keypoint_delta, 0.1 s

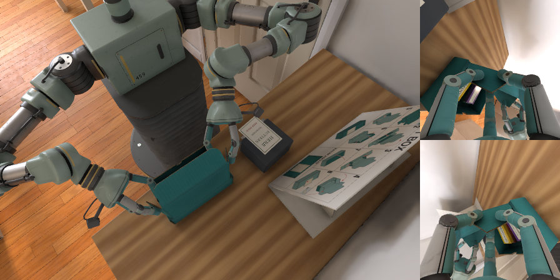R -187 655 130, 78 55 -31, -27 74 62, 27, tips 0 -24 147, 17 10 146, -18 10 146. L -3 653 257, 2 54 -84, 49 -74 -47, 29, tips 0 25 147, 19 -11 146, -19 -11 147. Base. Camera 804, -7 90 43, 100 7 0

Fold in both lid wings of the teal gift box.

R496497502497509506503493493t500505498i496498498m504498498 L500498503502497498497504502t500504499i504497500m496498500 B500500500
